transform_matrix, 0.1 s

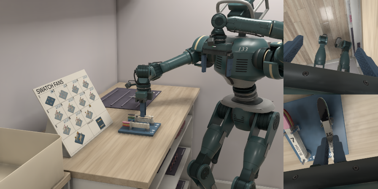R 557 -207 864, 0 0 -100, -89 -46 0, 11. L 459 122 1107, 0 0 -100, 0 -100 0, 110. Base. Camera 1706 893 1399, -69 -67 -26, -70 72 0
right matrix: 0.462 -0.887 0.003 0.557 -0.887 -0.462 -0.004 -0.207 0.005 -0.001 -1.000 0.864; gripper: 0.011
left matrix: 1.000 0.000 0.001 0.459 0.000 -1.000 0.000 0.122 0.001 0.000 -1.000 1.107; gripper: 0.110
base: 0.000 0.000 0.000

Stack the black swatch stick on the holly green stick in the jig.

right matrix: 0.462 -0.887 0.004 0.557 -0.887 -0.462 -0.005 -0.207 0.006 -0.001 -1.000 0.859; gripper: 0.000
